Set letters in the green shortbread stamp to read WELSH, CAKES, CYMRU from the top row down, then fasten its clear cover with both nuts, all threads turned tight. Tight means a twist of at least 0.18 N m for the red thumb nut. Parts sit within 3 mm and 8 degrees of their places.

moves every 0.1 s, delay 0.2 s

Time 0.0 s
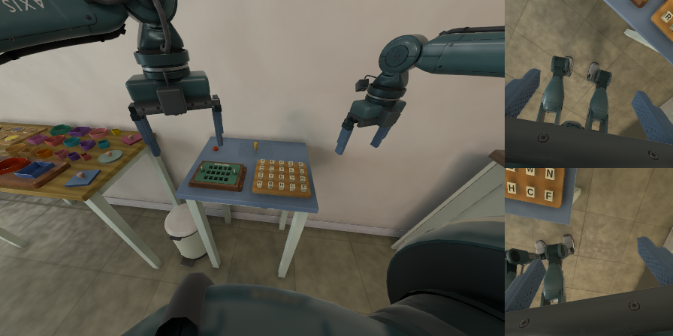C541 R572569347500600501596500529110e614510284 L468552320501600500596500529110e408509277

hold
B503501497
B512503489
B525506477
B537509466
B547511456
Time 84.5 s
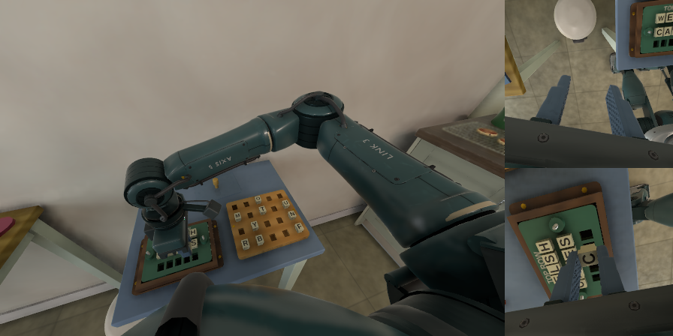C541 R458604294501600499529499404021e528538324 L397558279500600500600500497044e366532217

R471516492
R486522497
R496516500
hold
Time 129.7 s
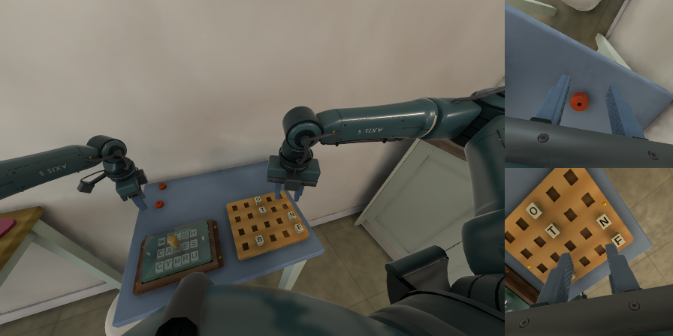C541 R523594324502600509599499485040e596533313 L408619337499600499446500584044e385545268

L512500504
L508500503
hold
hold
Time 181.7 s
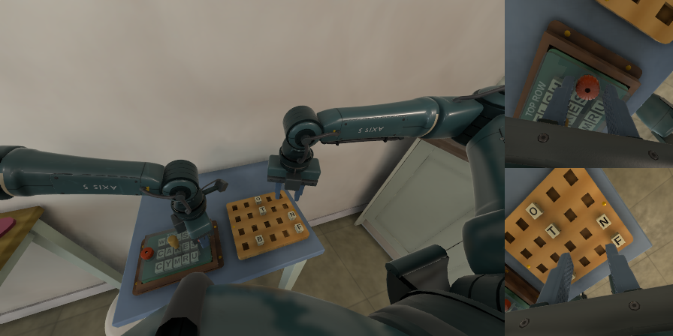C541 R523593324502600509599499485040e596532313 L466614305500600499562500421036e400533281

L500500500500438500500
L500500500501439500500
L500500500501439500500
L500500500501438500500
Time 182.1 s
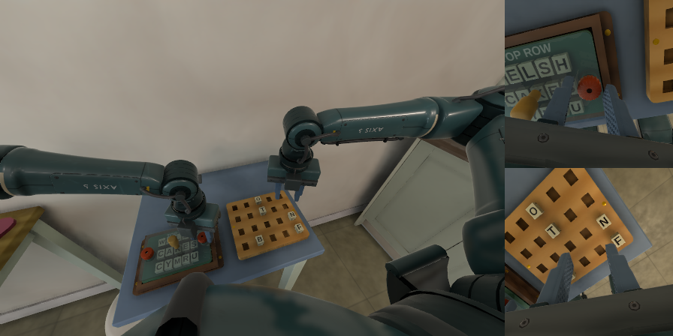C541 R523594324502600509599499485040e596532313 L466614305500600499600500497036e400532281

L500500500500438500500e500498500
L500500500500439500500
L500500500501438500500
L500500500501438500500e501498500
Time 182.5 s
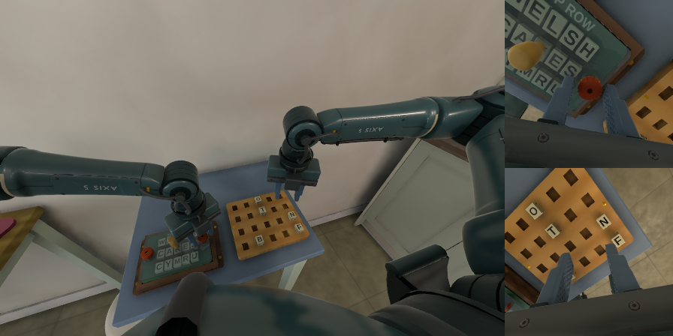C541 R523594324502600509599499485040e596532313 L466614304500600499565501576036e400533281

L500500500501439500500
L500500500501439500500
L501500500501438500500e502498501
L500500500500438500500
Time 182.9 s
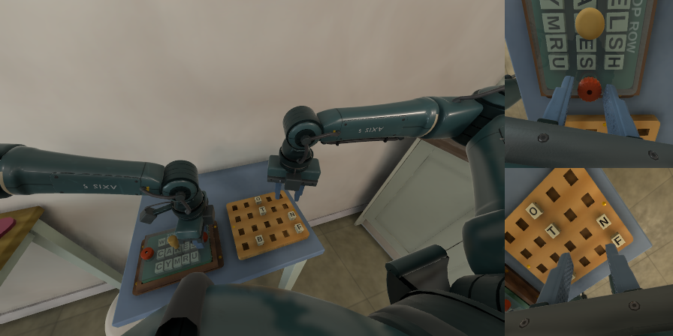C541 R523593324502600509599499485040e596532313 L466614305499600499482500598036e400532281

L500500500500439500500
L500500500501439500500e501497500
L500500500501439500500
L500500500501438500500
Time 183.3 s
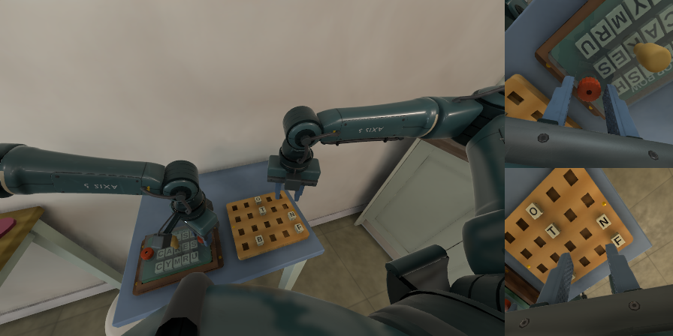C541 R523594324502600509599499485040e596532313 L466615305500600499412500548036e401532281

L500500500500438500500
L500500500500438500500e500498500
L500500500501438500500
L500500500501439500500
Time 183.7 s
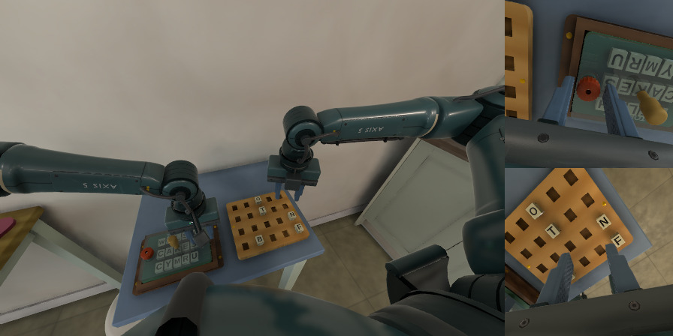C541 R523593324502600509599499485040e596532313 L466614305500600499408500461036e401531281

L500500500501439500500e501497500
L500500500500443500464
L500500500500465500500
L500500500500491500500
